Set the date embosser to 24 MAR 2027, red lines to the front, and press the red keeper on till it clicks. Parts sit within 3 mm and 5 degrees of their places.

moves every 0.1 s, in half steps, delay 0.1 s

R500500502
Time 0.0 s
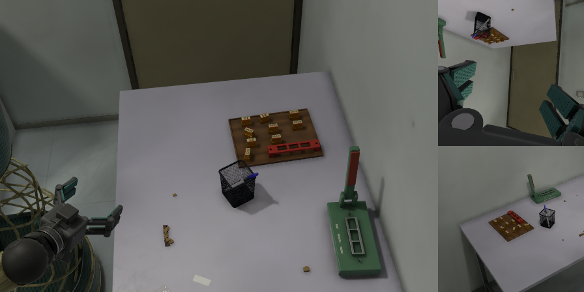C549 R418749438542532585416479550112e285750341

B505500505
B518500516
B532501530
R513504507 B543502541
B549502545
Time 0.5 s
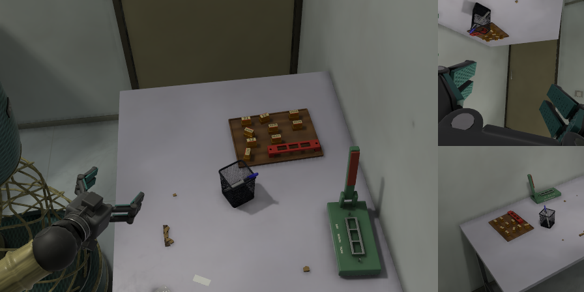C549 R433749448537531588413479544112e301750343

B548502543
B541501537
B528501525
hold
R490494498
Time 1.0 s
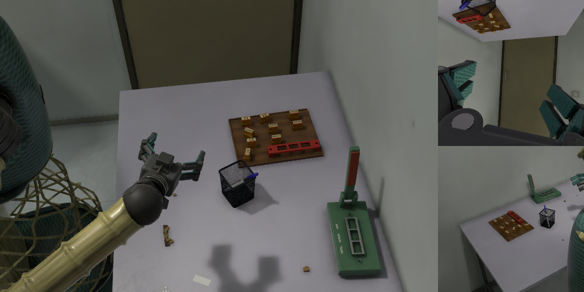C549 R463749473524532592408478532112e350750352

hold
hold
hold
hold
hold
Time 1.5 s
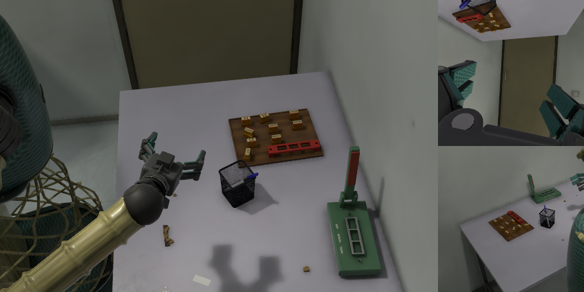C549 R462749472525531592408478532112e350750352

hold
hold
hold
R507508514498500500500
R518518535492500498487
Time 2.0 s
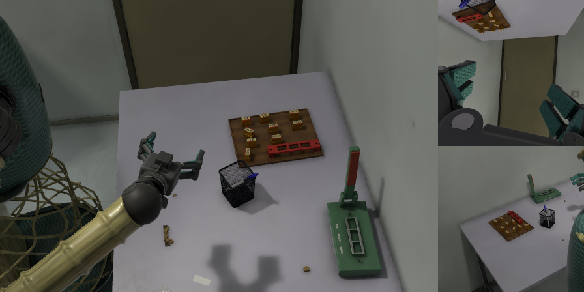C549 R462749473525532592408479532112e350750352

R534534564474498489500
R544548581453494482471
R544548583440490477500
R540544574432488473483
R536538564432484475500
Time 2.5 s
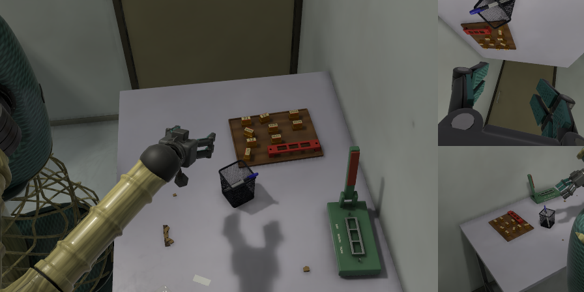C549 R472760491526559576404504529080e376739354

R535534558433482478500
R535534558437482480483
R533534558438480485500
R531532557439476487481
R534534562443470488500
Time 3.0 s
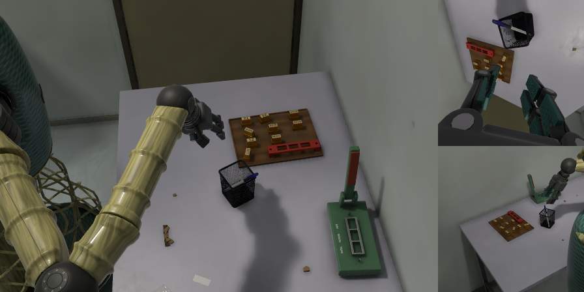C549 R481770506529589537405531499045e417731371

R538540571447466489500
R543546578453460491500e619484622
R548554590465450491500
R552562597474442496500
R552566599479438509500
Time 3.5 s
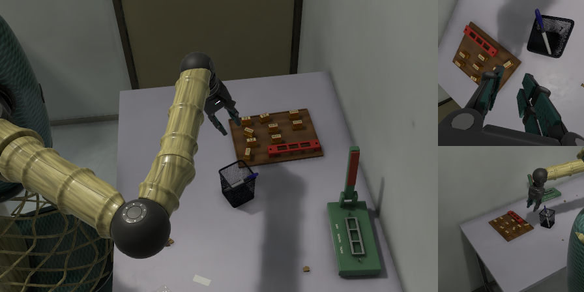C549 R493783528529595510419530450035e450725401

R550568599480440522500e572512618
R549572594480448530500e569526630
R542574582482462531500e557532621
R529568559490478522500e536530587
R515556532495490511500e519524550
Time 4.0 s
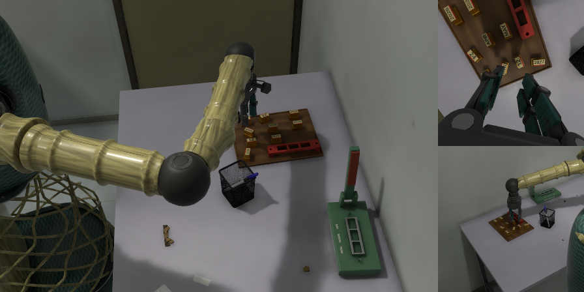C549 R506803552503600501447502415035e469730435

R505534512e507516520
R501516502
hold
hold
hold
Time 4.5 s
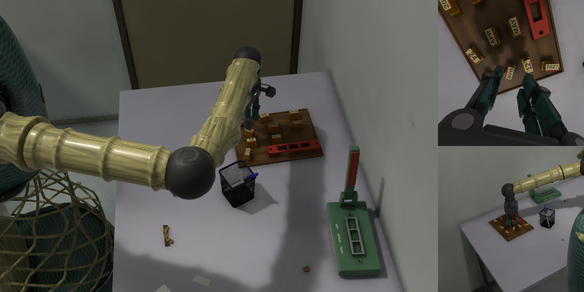C549 R508810555500600500450500414035e472734442

R500498500500500500490
hold
hold
hold
R500506502
R499520504
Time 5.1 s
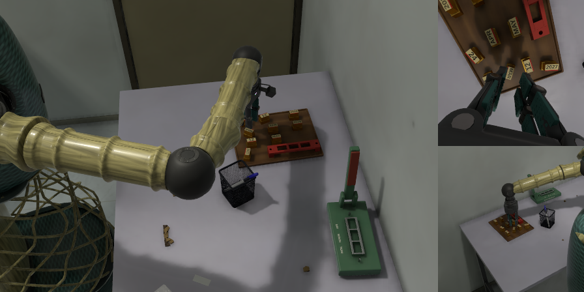C549 R508810554500600500450500414025e472733442

R501536504
R501548504
R499548504
R500536502
R500520502
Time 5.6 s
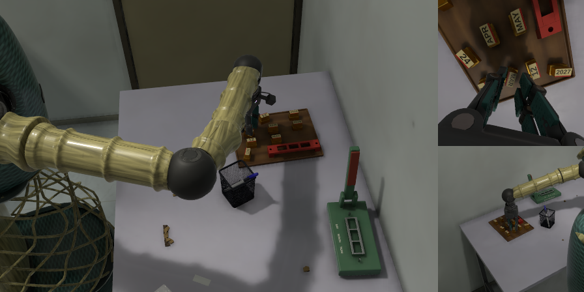C549 R508820555499600500449499414025e473737444

Re497516495
hold
hold
hold
R500498500500498500500
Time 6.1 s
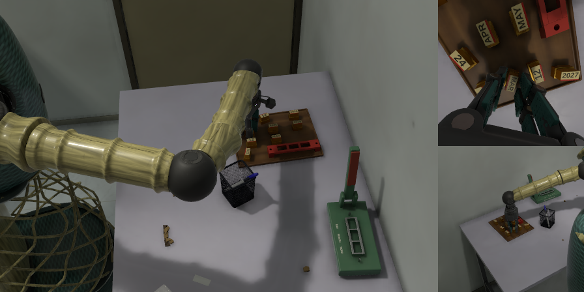C549 R508822555500600500450500414025e473739444

R500500500500498500475
hold
hold
hold
R500498502
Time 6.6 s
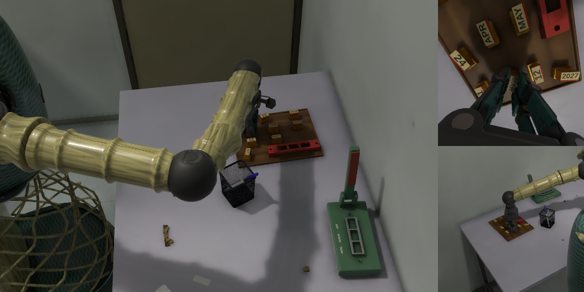C549 R508822555500600500450500413015e473738444

R500486502e498502493
R500472500
R499452496500500498500
R498434491501496494500e493470478
R503414472505488487500e482464448
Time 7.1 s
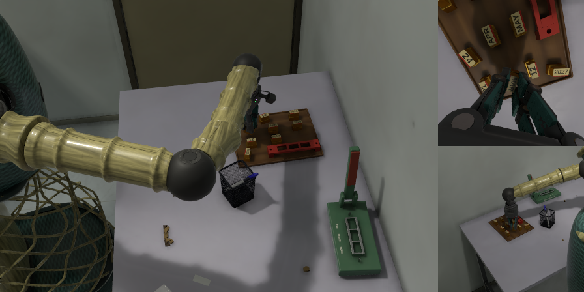C549 R508815555501600500451501413015e472736443

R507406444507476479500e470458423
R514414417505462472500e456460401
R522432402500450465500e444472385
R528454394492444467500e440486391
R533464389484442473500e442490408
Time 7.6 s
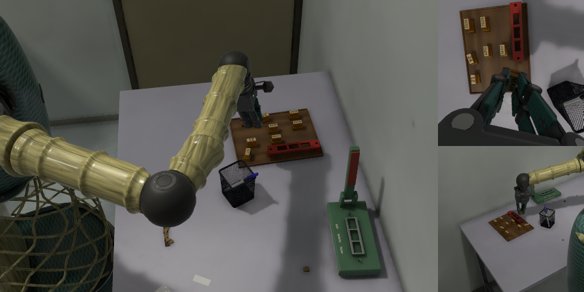C549 R512794535525597508485512402015e462727420

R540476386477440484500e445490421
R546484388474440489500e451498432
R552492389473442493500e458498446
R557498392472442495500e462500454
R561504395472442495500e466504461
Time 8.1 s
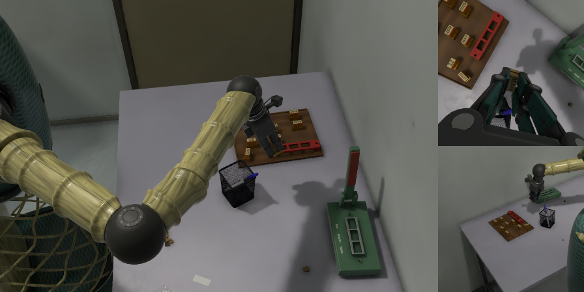C549 R525789504533594505541490409015e448725399

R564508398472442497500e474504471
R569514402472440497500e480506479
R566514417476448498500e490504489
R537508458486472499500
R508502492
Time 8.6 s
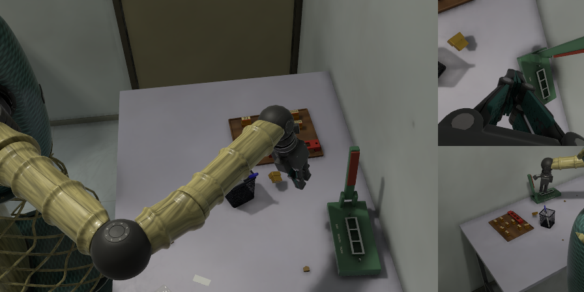C549 R542792478533594500579472445000e441726391

hold
R500498502500500500500
R500498500500500500540
R500500500500500500540
R500498502500500500540
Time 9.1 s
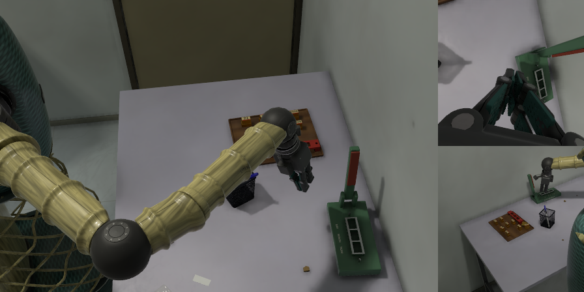C549 R542792478534594500579471447012e441726391

R500498502500500500521
hold
hold
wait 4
R497498503
hold
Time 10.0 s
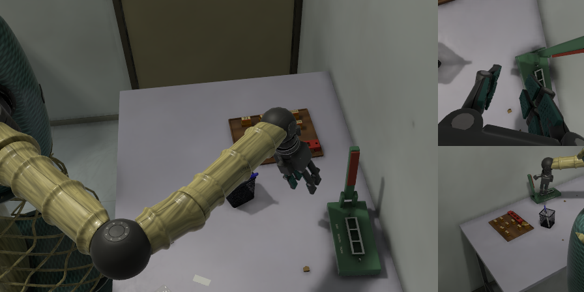C549 R543792478534594500580472447045e441726391

hold
hold
R492500515
R483502535500498500497
R477508569498494500500
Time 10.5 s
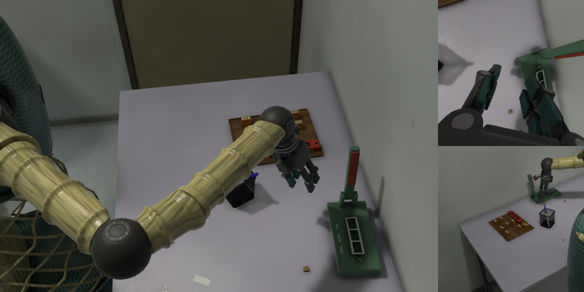C549 R541792480534594500580472447045e441726392

R476512597498490500494e537498542
R480516615498484500500e548498557
R481518621498480500497e550498564
R476518622500480498500e546498563
R467522618502480500500e541504559
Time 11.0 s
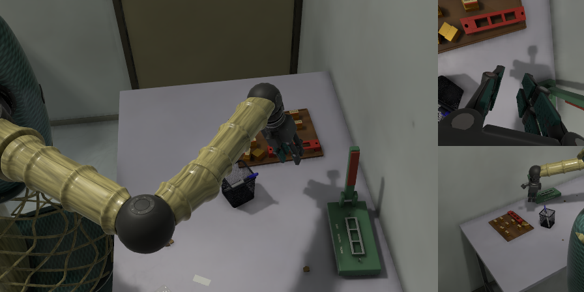C549 R535797509534594503586470458034e452725404

R447524607501478506500e535506552
R427530589494478515500e531506549
R405536559486482534500e532502555
R395542534479486551500e532502561
R417542513483490543500e521508540
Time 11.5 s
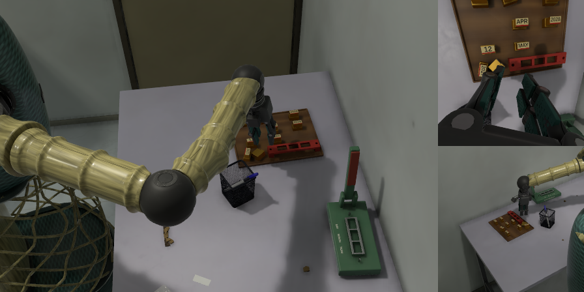C549 R516805532516599501596485477034e462726420

R449542500490496524500e511514521
R477530494495500511500e504514507
R492516498
R500506500
hold
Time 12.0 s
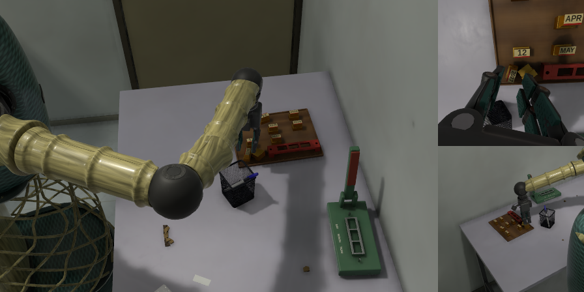C549 R506813532499600495598500480034e465729426

hold
hold
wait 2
R498498501500500500489
hold
hold
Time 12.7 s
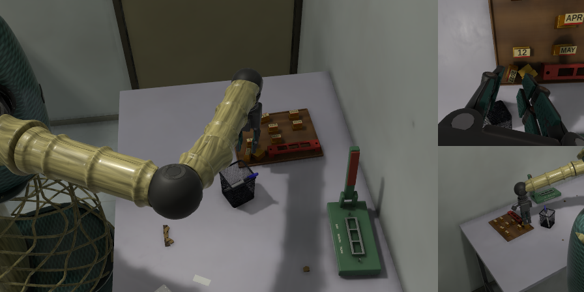C549 R506813532499600495598500480033e465729426

hold
R500504500502500499500
R500512498504498499500
R499524498506498499500
R499534498507498498500
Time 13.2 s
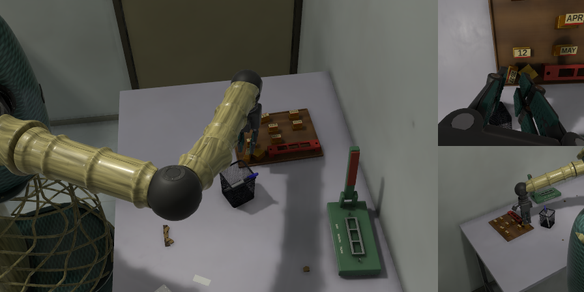C549 R506814532499600496598500480023e465729425

R499534498504498499500
R500522500
R501510502
hold
hold
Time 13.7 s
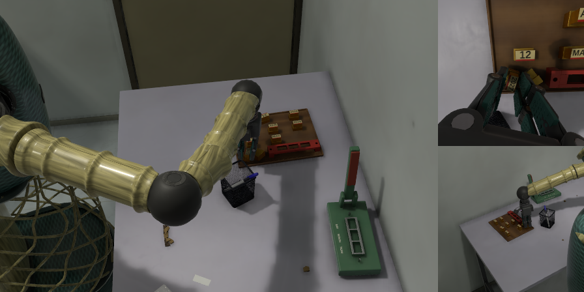C549 R506822532500600500598500482023e465732424

hold
R498498500500500500477
hold
hold
hold
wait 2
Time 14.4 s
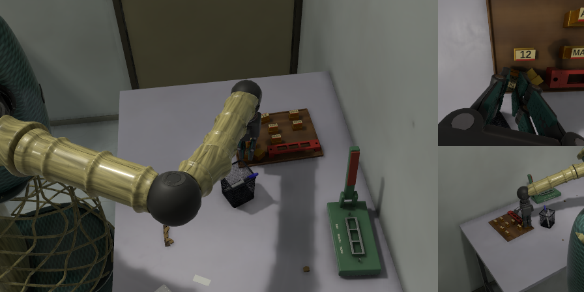C549 R506821532500600500598500482015e465732424

hold
hold
R500492500e500504500
R500478500e499498498
R500456500500500498500e496484493
R500432498501500494500e491474485
